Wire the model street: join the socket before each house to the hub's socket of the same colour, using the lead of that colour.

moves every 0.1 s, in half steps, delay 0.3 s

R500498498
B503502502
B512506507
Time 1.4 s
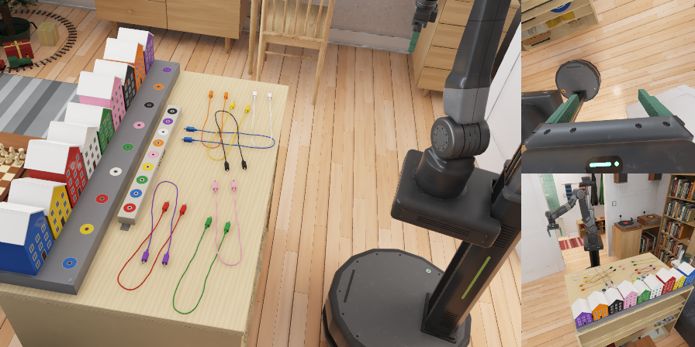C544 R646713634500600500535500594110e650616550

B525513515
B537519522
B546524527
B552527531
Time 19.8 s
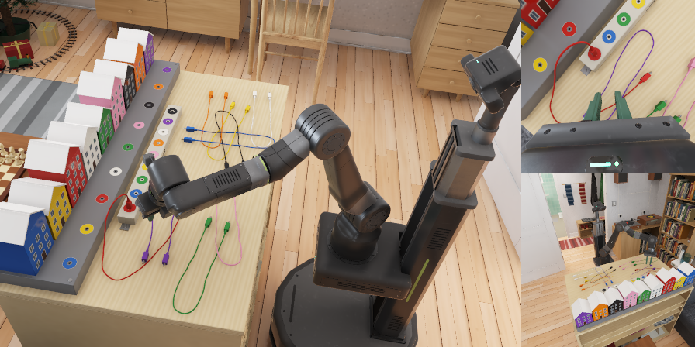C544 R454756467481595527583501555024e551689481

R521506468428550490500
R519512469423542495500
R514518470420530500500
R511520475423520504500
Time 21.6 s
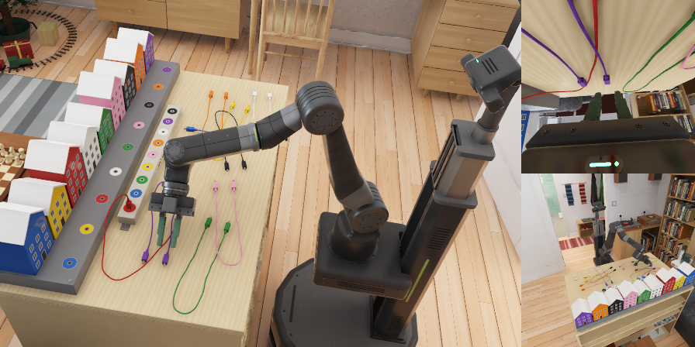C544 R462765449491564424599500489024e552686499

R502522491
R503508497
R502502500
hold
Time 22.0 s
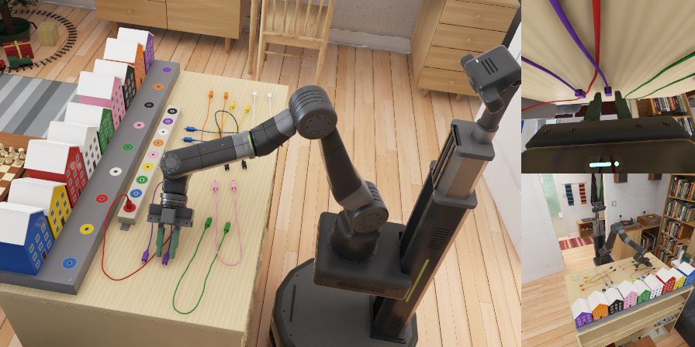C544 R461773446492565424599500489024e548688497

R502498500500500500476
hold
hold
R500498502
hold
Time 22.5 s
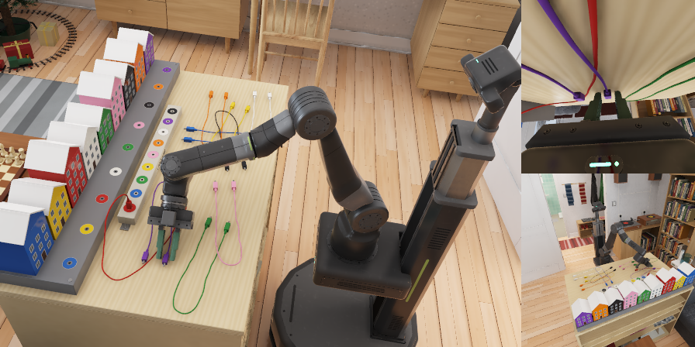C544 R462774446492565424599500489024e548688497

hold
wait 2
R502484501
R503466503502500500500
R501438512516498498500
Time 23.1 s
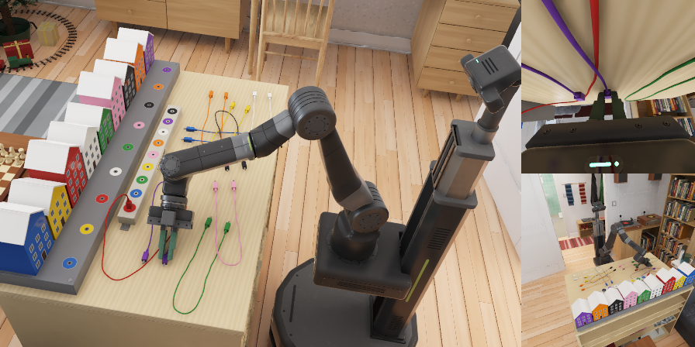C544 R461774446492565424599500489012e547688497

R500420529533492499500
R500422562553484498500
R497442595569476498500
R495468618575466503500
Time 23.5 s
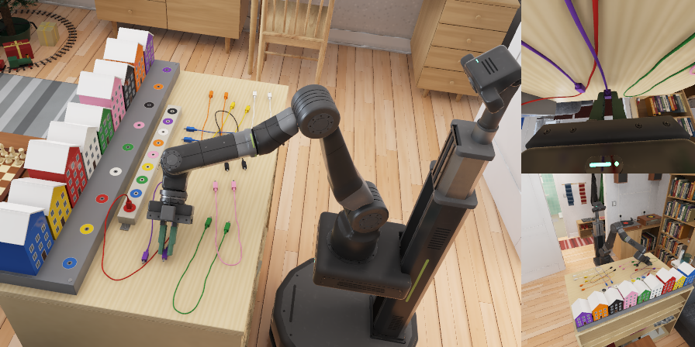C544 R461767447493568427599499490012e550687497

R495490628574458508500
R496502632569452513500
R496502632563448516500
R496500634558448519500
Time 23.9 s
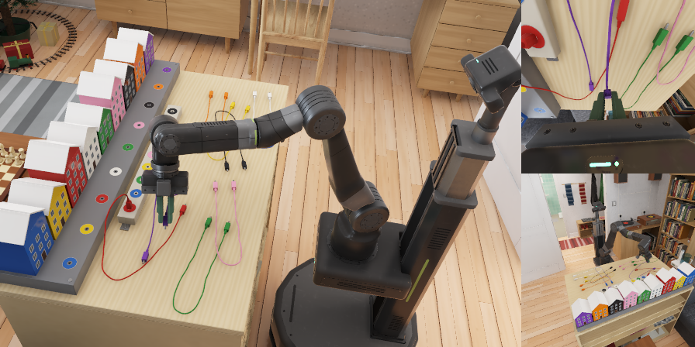C544 R461755462501590457600501503012e552686495

R496502634552446523500
R496502634545446526500
R496502632537446528500
R496502632529446528500
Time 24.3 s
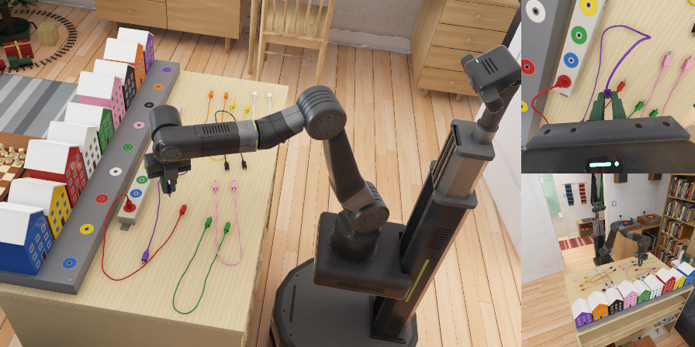C544 R459755493495600509591501542012e553685495

R496502634525446527500
R496502634520446524500
R496502632514446524500
R494502633509450521500
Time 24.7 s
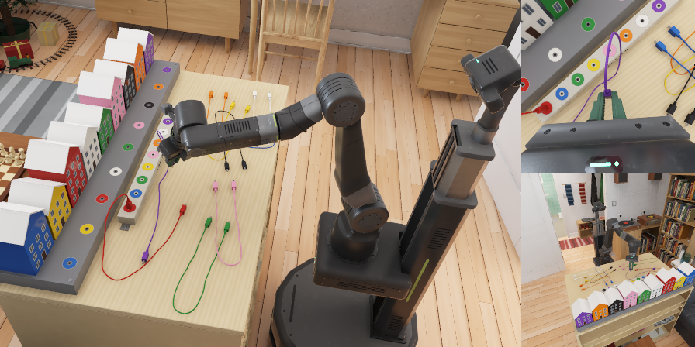C544 R457755520469591528568501574012e565680502

R494500635508456517500
R491504631505466511500
R486506624504474507500
R474518602503484503500
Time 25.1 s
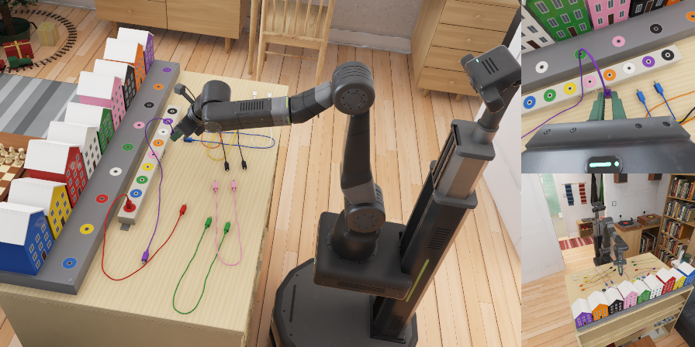C544 R456755548444581520535501594012e572677511

R464528574502492501500
R468526538
R478516513
R492506500
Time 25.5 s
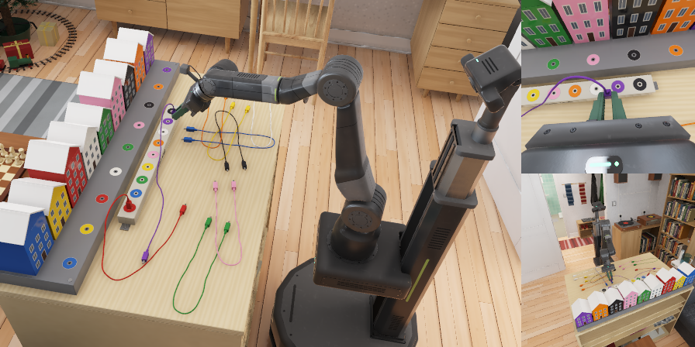C544 R452757574436577510515500599012e564681522

hold
hold
hold
hold
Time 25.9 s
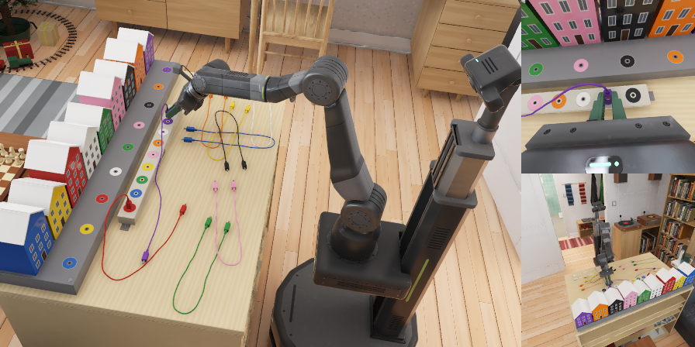C544 R447761579436577509514500599012e558684526

hold
hold
R501498498
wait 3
R500502498
R499506496
R499510496
R501512498
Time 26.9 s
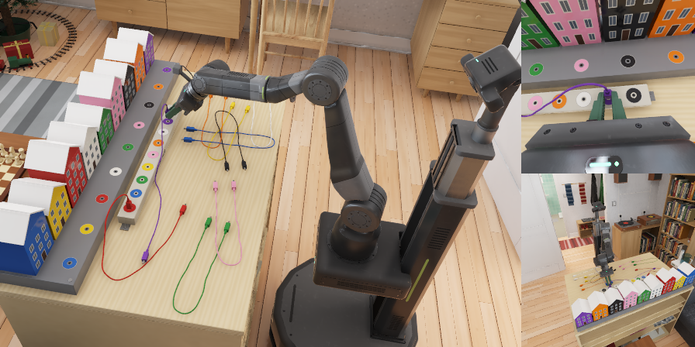C544 R447762579436577510514500599012e558684526

R502516500
R502520500
R502528500
R501532498
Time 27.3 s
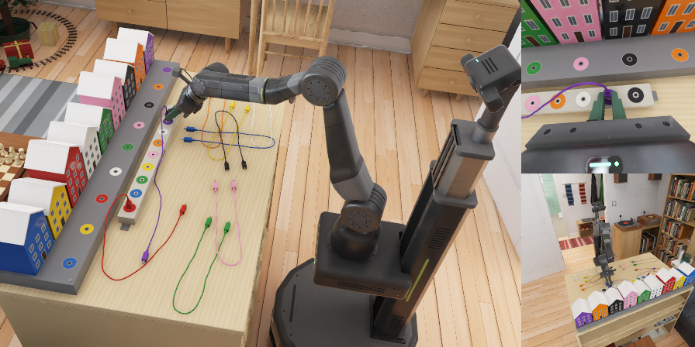C544 R446764579436576510514499599012e557685526

R501526498
R501520498
R500508498
R500498498
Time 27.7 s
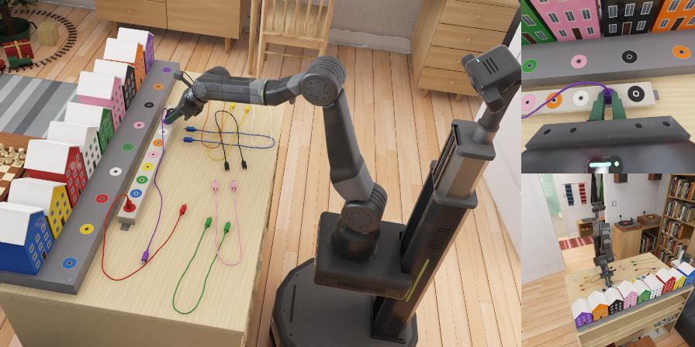C544 R447766579435575510514499599012e556685527

R501494498
hold
hold
R501496498500500500512
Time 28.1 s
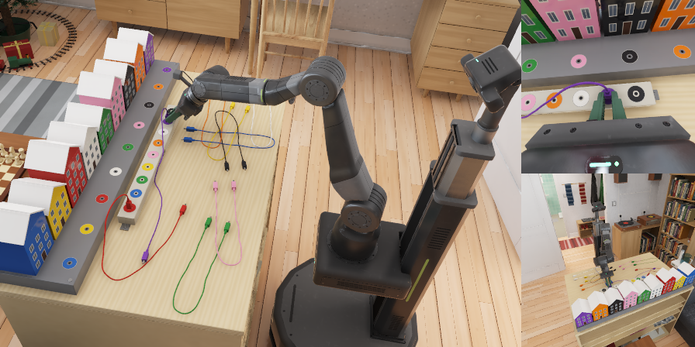C544 R447766579436576510514500599012e556685527

hold
hold
hold
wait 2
R505496497
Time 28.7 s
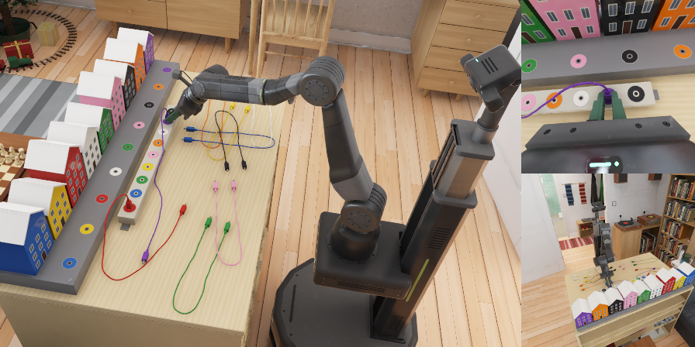C544 R447766579437577510514499599012e556685527

R514486497
R530470497498502500500
R554456502495504497500
R574454509485516489500
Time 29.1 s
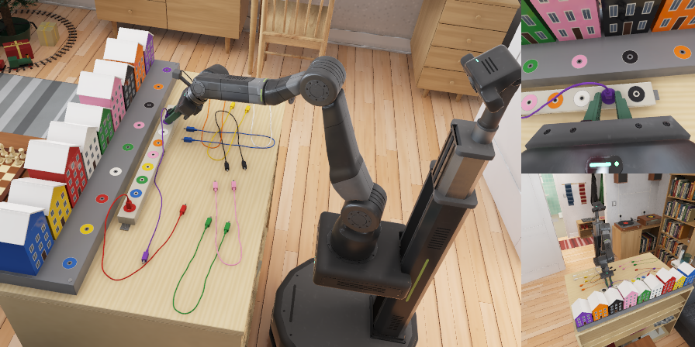C544 R447765579437577509514500599024e556685526

R591468520470536476500
R597484531461554464492
R596494535461562458500
R593498536465568457500
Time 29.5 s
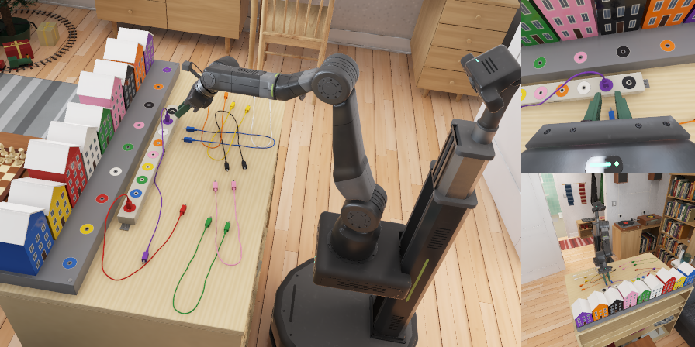C544 R457758579440579509520504598024e565681524

R593500536471572455500
R593504538477570456500
R597514537482566459500
R583528532488552468500
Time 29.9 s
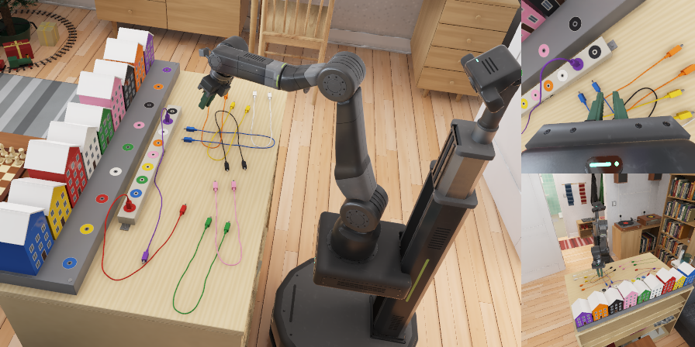C544 R477756586467594505561517577016e567680526

R559542523495530481500
R531544511500512490500
R515530503
R504514499
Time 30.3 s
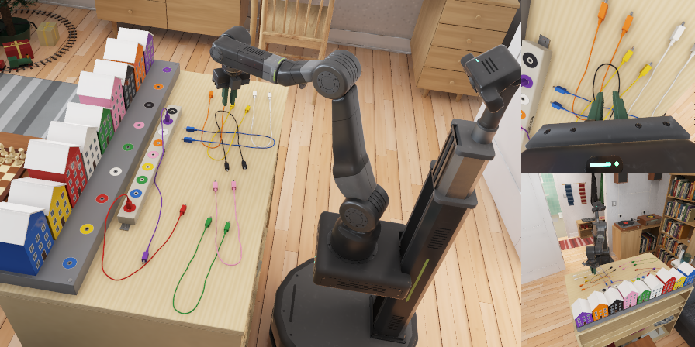C544 R496759594496600500592504539016e565682532

hold
hold
hold
R501506498
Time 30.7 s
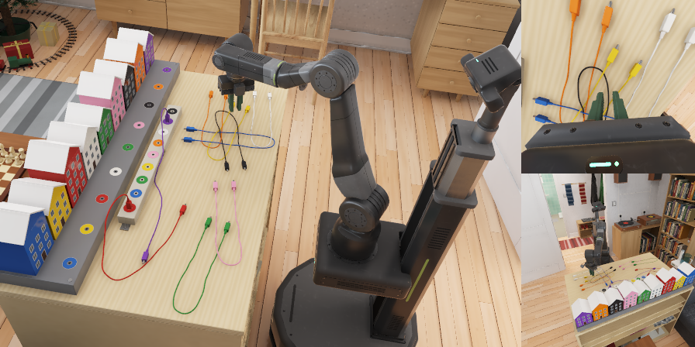C544 R500766596500600500594500534016e564683533

R501518498
R501534498
R501542498
R501536498
R502524500
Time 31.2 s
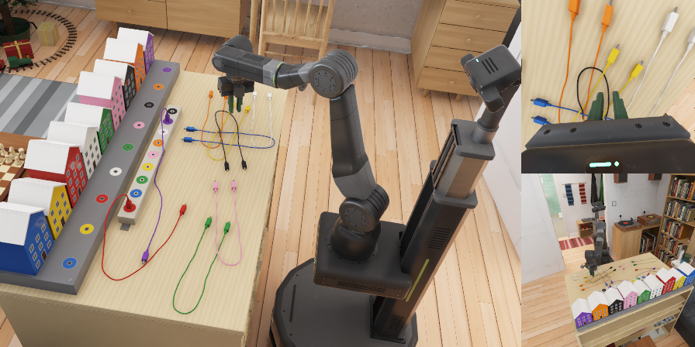C544 R500768596500600500594500534016e563683533

R502512500
hold
R501498498
R501498498500500500484
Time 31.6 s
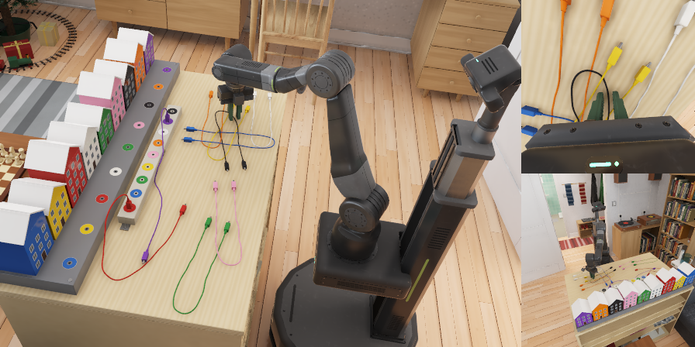C544 R500775596500600500594500534016e562684535

hold
hold
hold
hold
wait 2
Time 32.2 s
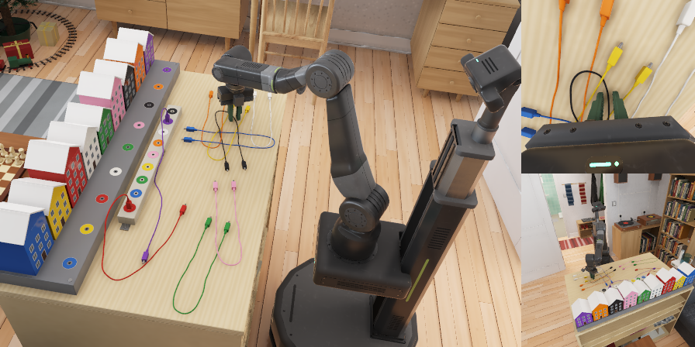C544 R500776596500600500594500534016e561684535

hold
R502492500
R502484501
R507474511500496500500
R513468520500488502500
R516472523500476500500
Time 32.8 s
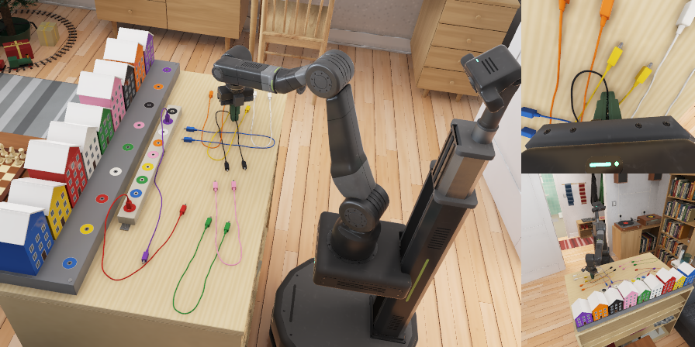C544 R500775596500600500594500534002e561684535

R516480523500464500500
R513486522500458500500
R513488522500456500500
R513490520500456500500
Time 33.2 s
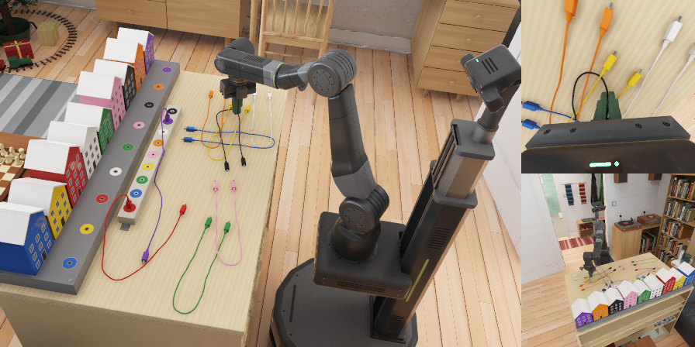C544 R502770600500600500590500543002e563684535

R515494519500456500500
R515494519502456500500
R513494522502456500500
R513494520500456500500
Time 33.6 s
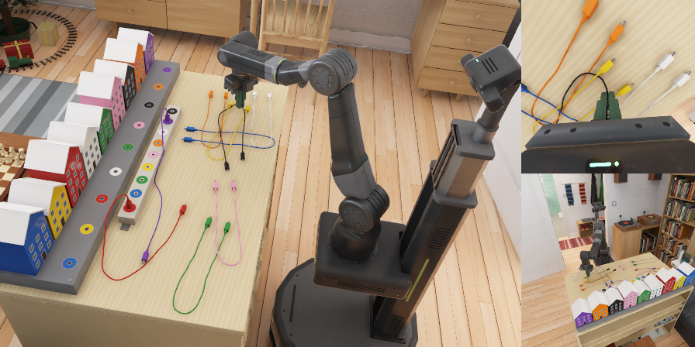C544 R504768604500600500572500569002e563684538

R515498521500458500500
R519500528500462500500
R521502538500468500500
R524510544500480500500
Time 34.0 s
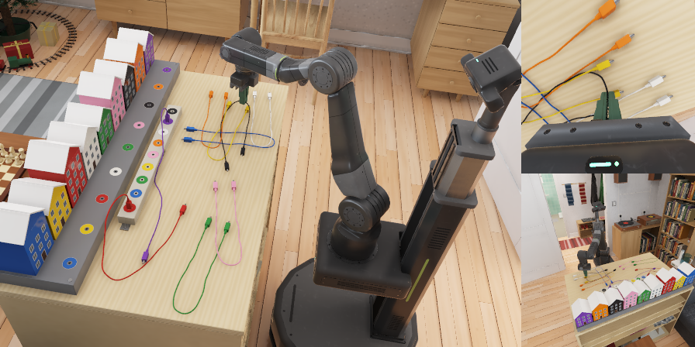C544 R507767609500600500546500589002e564685540

R524520542
R517526527
R509526512502500501500
R505520503
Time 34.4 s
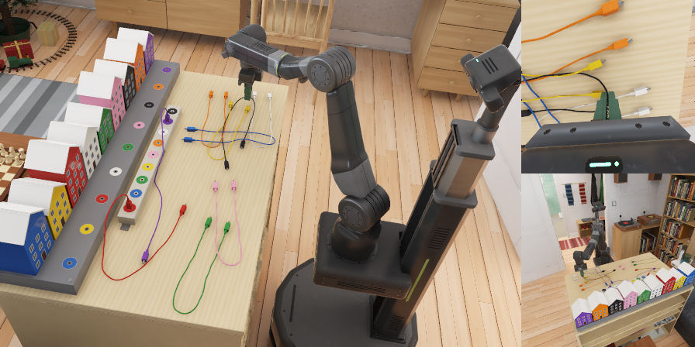C544 R511768617500600499525500597002e564687544

R502510500
R501504498
hold
hold
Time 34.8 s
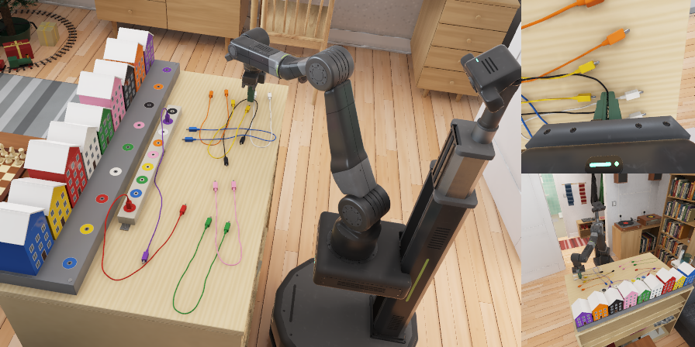C544 R513774621500600500524500597002e563688547

hold
R502496500500500500520
hold
R501498498
hold
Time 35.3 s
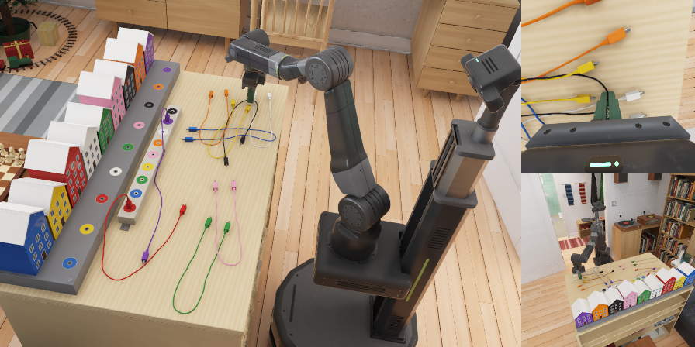C544 R513774621500600500524500597002e563688547

hold
hold
R501496496
R501492494
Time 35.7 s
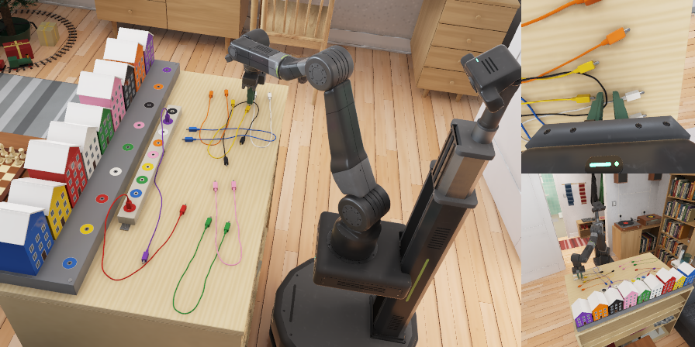C544 R513774621500600500524500597022e563688547

R500482490
R499472488
R500464490500500500503
R501464494
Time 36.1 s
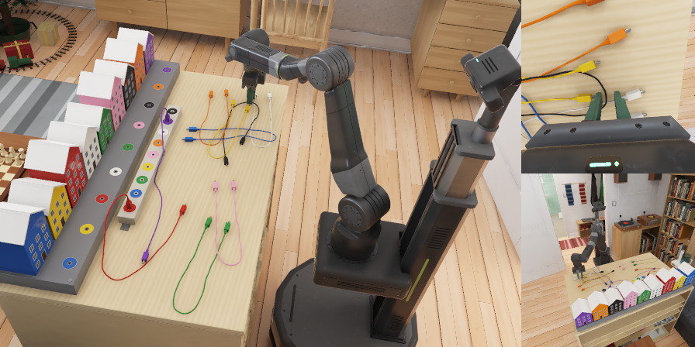C544 R513773621500600500524500597022e563688547

R495460479
R485452452500502500500
R471456420500506500500
R463472396498512500500
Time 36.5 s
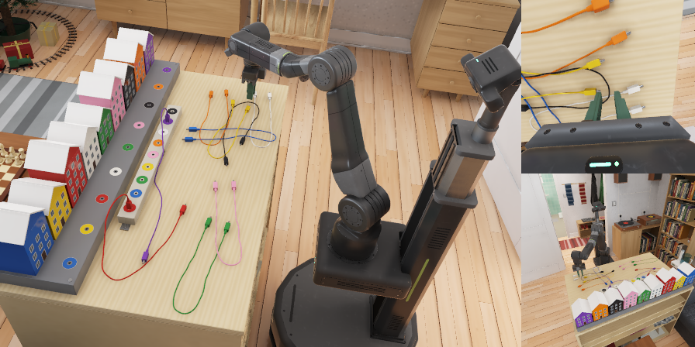C544 R513766619500600500524500597022e564687545

R456488383496518501500
R455496379496522501500
R455498379494528499500
R455498377492534500500
